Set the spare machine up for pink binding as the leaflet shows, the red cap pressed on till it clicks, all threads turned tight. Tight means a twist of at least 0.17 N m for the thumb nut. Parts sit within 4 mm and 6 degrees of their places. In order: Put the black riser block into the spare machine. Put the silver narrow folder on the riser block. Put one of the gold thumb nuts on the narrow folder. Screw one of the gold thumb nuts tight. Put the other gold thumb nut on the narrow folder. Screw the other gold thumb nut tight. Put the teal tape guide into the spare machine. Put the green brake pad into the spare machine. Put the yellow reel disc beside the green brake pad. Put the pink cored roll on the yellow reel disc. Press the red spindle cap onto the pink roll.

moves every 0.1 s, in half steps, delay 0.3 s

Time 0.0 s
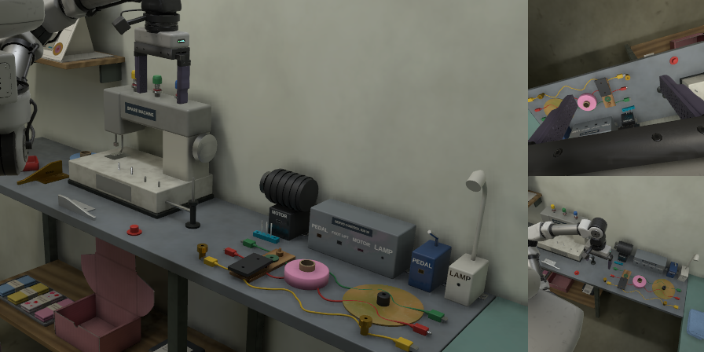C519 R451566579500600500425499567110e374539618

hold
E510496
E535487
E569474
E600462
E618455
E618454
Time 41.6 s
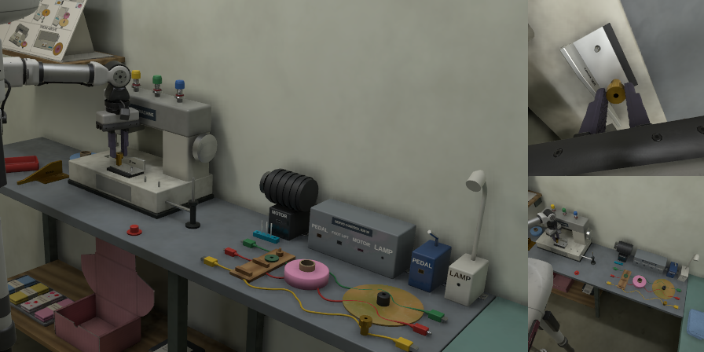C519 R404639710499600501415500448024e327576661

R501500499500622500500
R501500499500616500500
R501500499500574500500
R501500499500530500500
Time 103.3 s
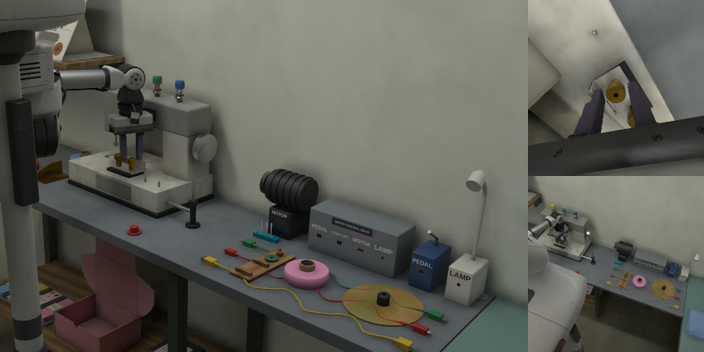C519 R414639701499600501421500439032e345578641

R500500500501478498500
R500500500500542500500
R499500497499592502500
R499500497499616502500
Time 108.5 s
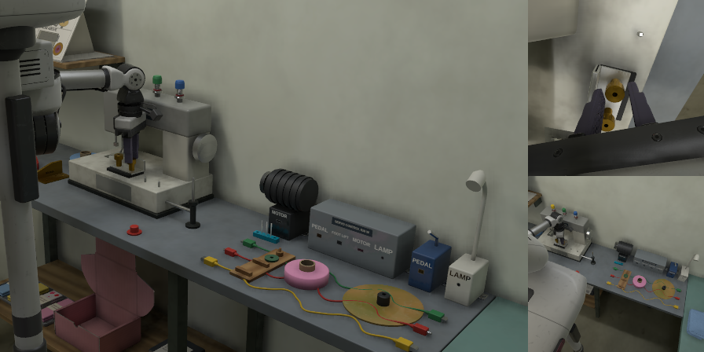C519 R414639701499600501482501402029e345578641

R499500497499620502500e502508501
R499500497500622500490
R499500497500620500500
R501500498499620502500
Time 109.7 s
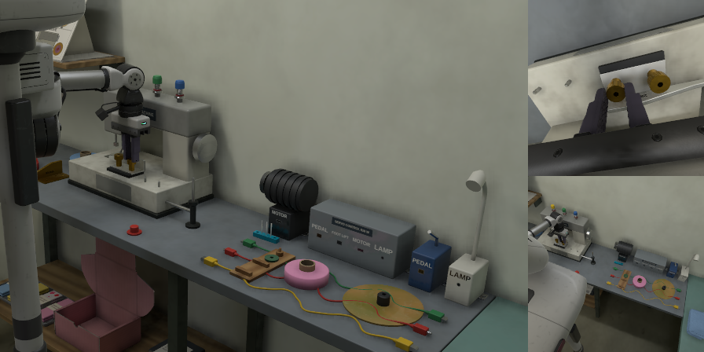C519 R414639701500600501425499566023e345579641

R501500498500496500509
R501500498500454500500
R501500498500410500500
R501498498500386500500e500502500
R500500500500382500500
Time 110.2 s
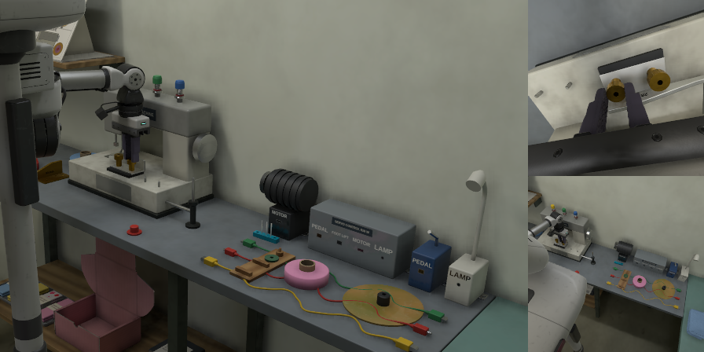C519 R414639701499600501426499567023e345579641

R500500500498382499500
R500500500499382497500
R500500500501380498500
R500500500500380500500
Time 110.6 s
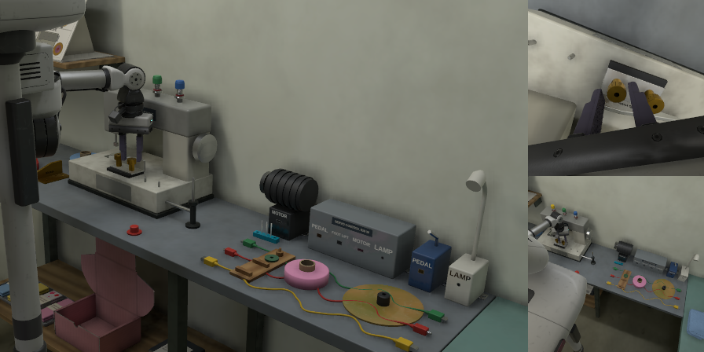C519 R414639701499600501400499499032e345579641

R500500500500382500500
R500500500498390499485
R500500500498428499500
R500500500500478500500
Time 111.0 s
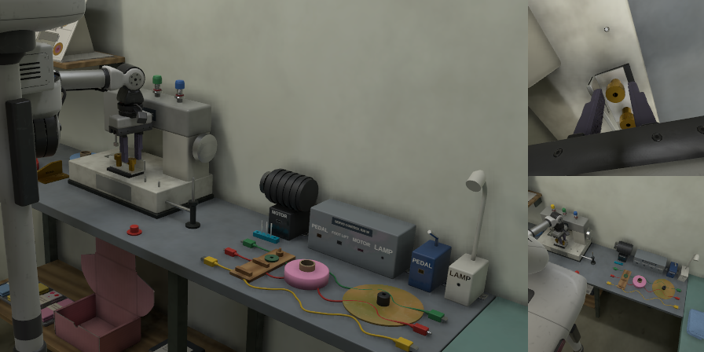C519 R414639701499600501436500423032e345578641

R500500500502542501500e498506499
R499500497500592500500
R499500497499616502500
R499500497499622502500
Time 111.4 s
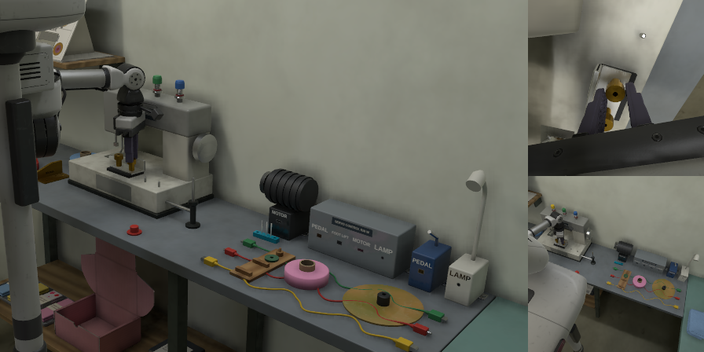C519 R414639702500600501483501401024e345578641

R499500497499622502490
R499500497499620502500
R501500498499620502500
R501500498501622503500
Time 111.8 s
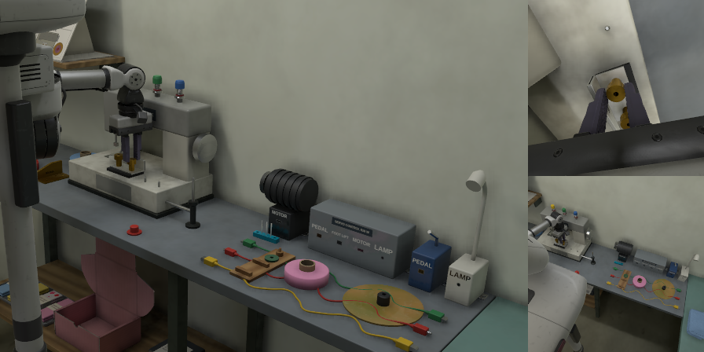C519 R414639701499600501421500439024e345579641

R501500498501622503500
R501500498501614503510
R501500498500574500509
R501500498500524500500
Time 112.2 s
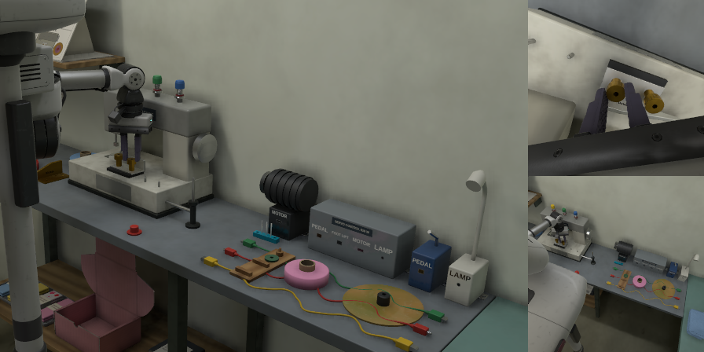C519 R414639701500600501402499521023e345579641

R503500499500460500500
R500500500500408500500e498506499
R500500500498384499500
R500500500498380499500
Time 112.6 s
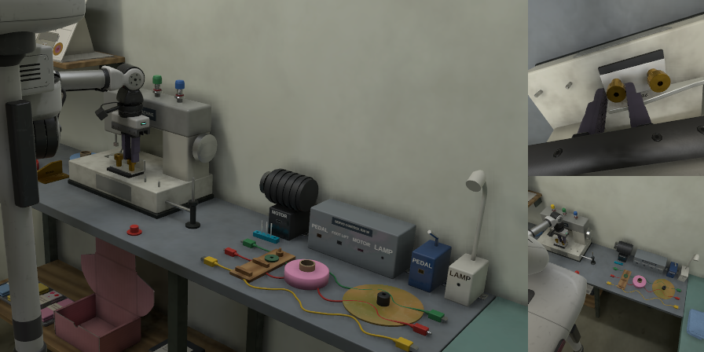C519 R414639701499600501425499566032e345579641

R500500500500378500500
R500498500501386498485
R500500500501426498500
R500500500500476500500
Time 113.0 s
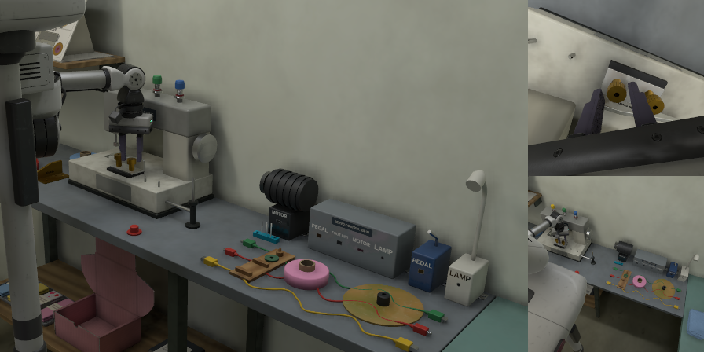C519 R414639701499600500400499497032e345579641

R500500500500534500500
R500500500500576500500
R500500500500598500490
R500500500499602502500
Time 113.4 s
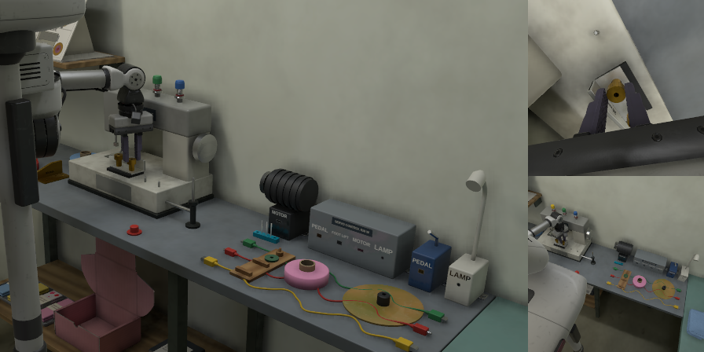C519 R414639701499600501416500446024e345579641

R500500500502600501500
R500500500502594501500
R500500500500562500500
R502500501500526500500
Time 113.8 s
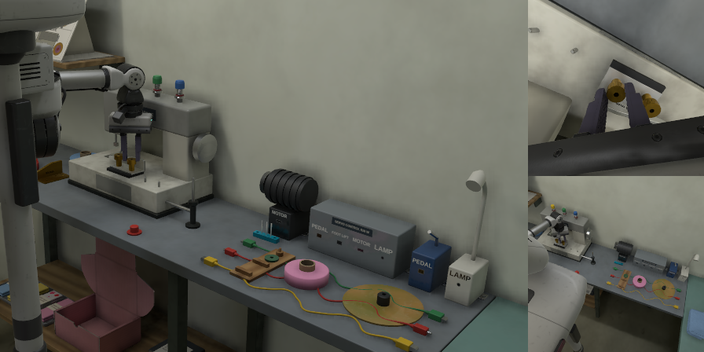C519 R414639701499600500400499505024e345579641

hold
hold
R503500499500528500500
R503500499500550500500
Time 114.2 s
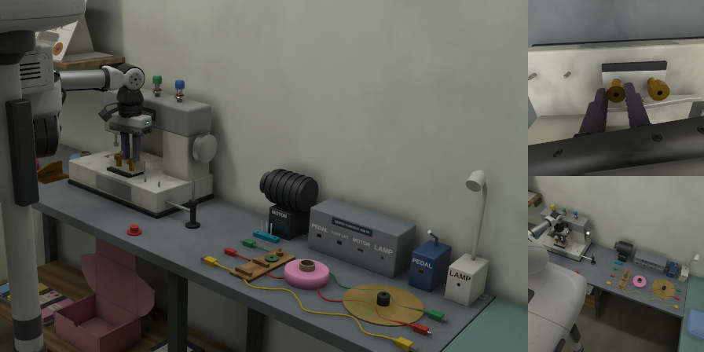C519 R414639701499600501412499548024e345579641

R503500499500540500500
R503500499500518500500
hold
hold
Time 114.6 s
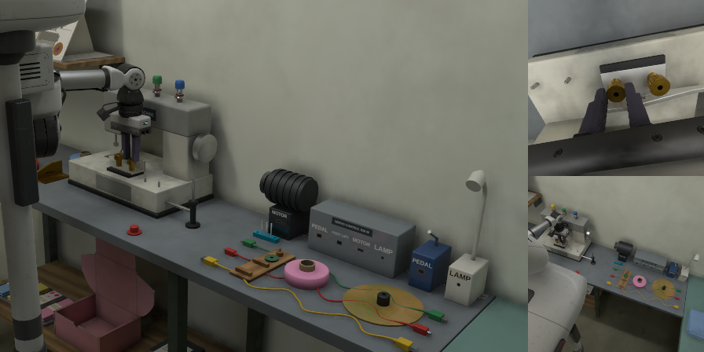C519 R414639701499600501422499562024e345579641

R501500498500502500516
R501500498500504500500
hold
R501496498500500500500
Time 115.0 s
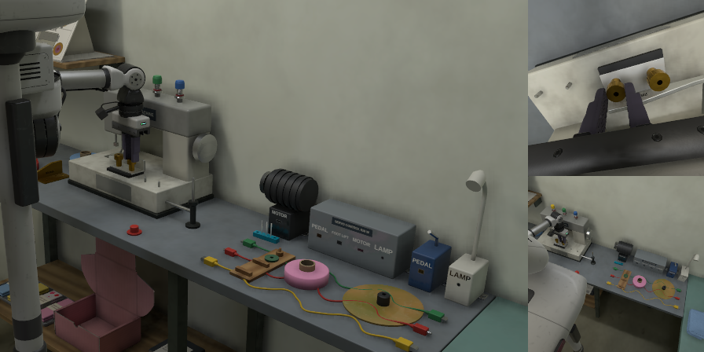C519 R414639701499600501426498568024e345579641

R500482500
R504466498502498497507e493494496
R528458480509496489500
R558460458516494484510
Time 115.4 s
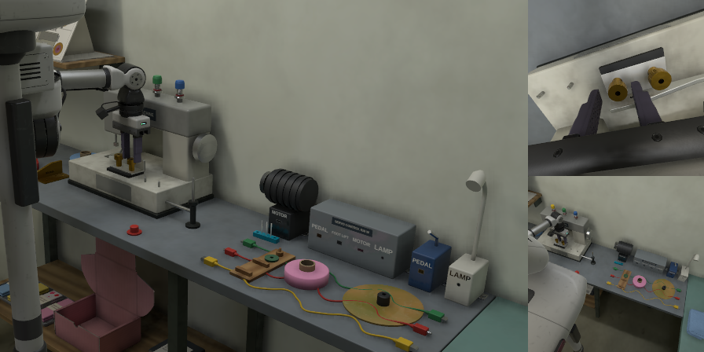C519 R414638701499600501427498569040e345579641

R586472442520496482500
R600486434520496482510
R604498432516496484500
R604502432513496487508
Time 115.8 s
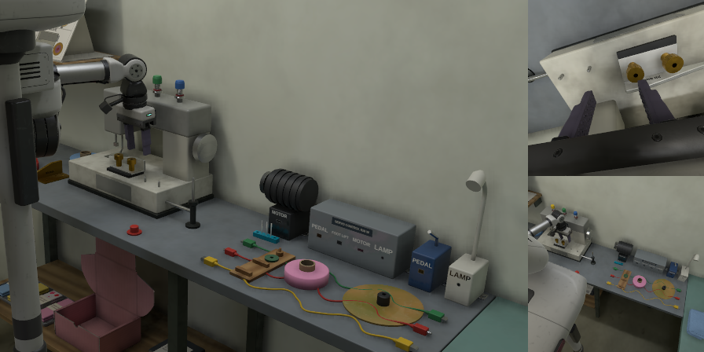C519 R423630695507599510425499566057e343577640

R604508432509496489500
R603514434508496491507e558508528
R603518434506496494500e572516532
R601522433505496496506
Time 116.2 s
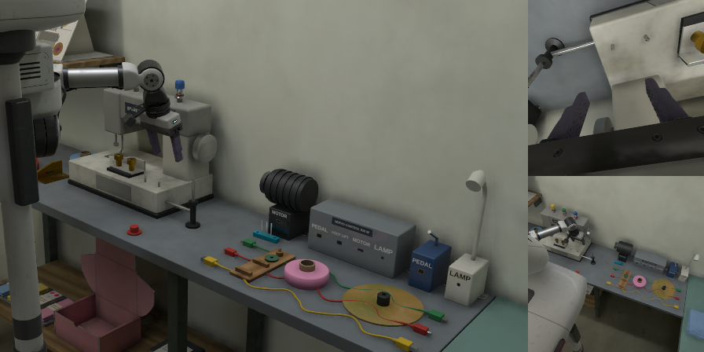C519 R445630681517596522423499564075e346577642

R601526433
R599532433502498497504
R597534435
R597540435500498500500
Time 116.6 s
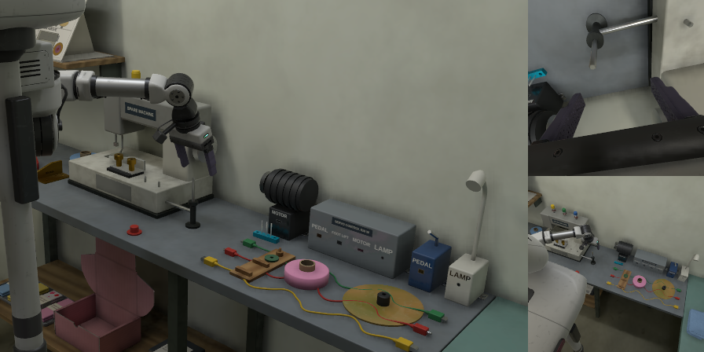C519 R466634667520594527421499562088e361579648

R596546437500498500500e606530506
R593550439498498499500
R582552445
R573552453
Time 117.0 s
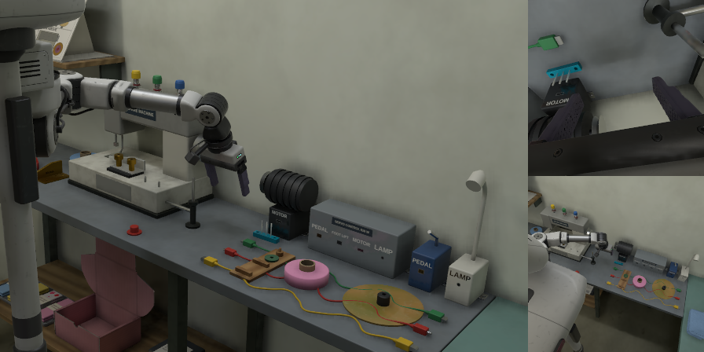C519 R487642653520594528420499560092e383581652

R554542465
R534530478
R515514490
hold
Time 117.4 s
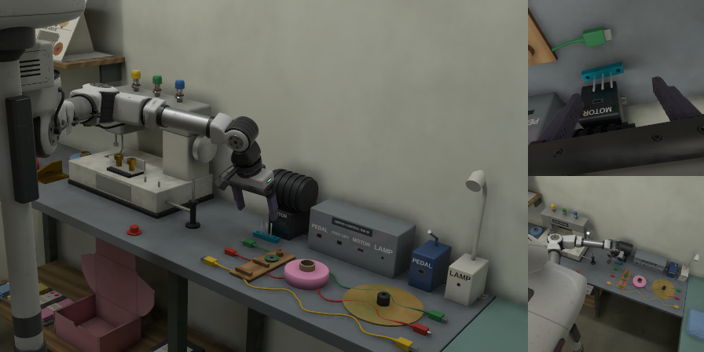C519 R504653642520594527420500560092e403588651

hold
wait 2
R502514504500498500500
R505530508503498499500
R508542510503498499500
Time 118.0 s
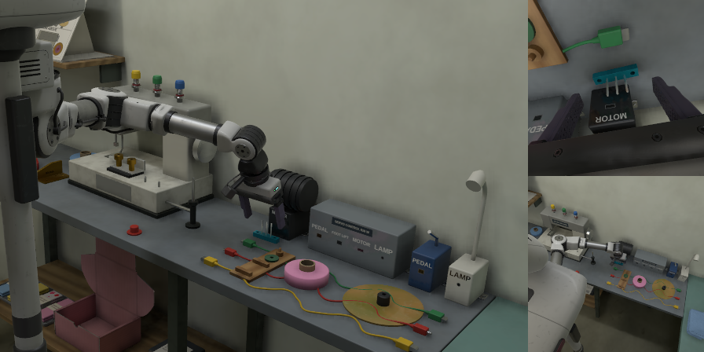C519 R507655640520594527420500560092e408590649

R508542510503498499500
R505536508
R502528504500500500494
R502516501
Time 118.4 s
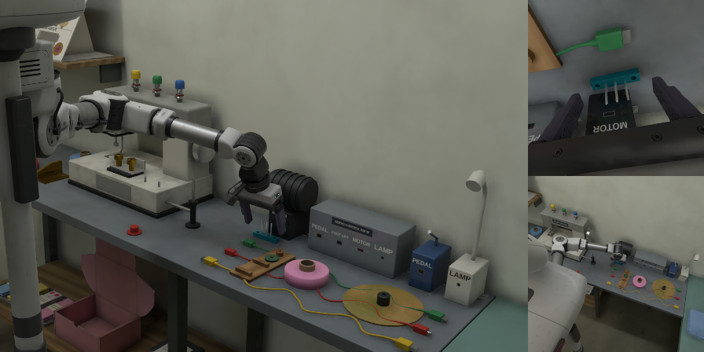C519 R508661641520594529419499559092e410592649

hold
hold
R499500502500500500494
hold
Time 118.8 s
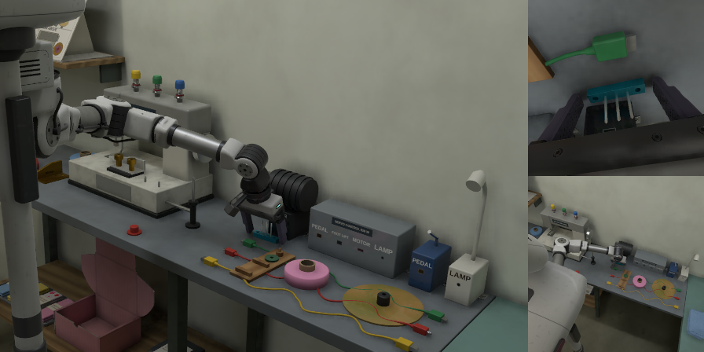C519 R509667642520593529419499558091e411595648

R500500500500500500494
hold
R500500500500500500494
hold
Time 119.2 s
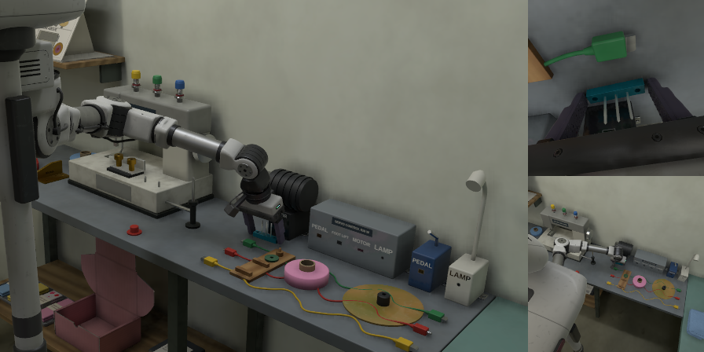C519 R509667642520593529419499559080e411595648

R500500500500500500494
hold
R500498500
R497486501
R492470505
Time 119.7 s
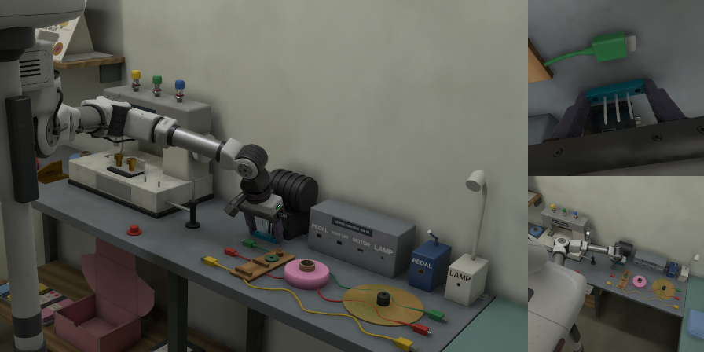C519 R509667642520593529419499559071e411595648

R475456518
R455448529e447474515
R436442541e428474515
R424440548
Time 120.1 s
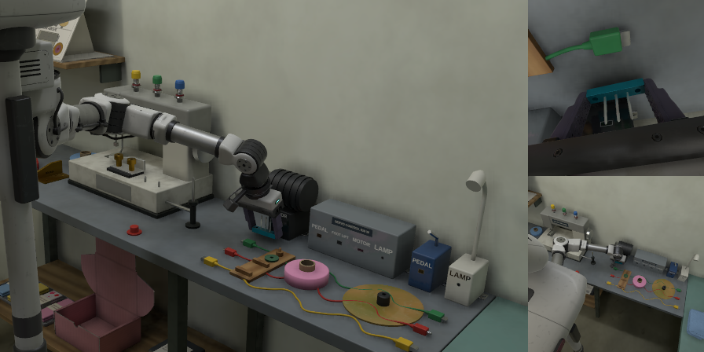C519 R508663643520593529419499559071e410593649

R418442551
R413448551500500500500
R410452553
R407458554e401478490
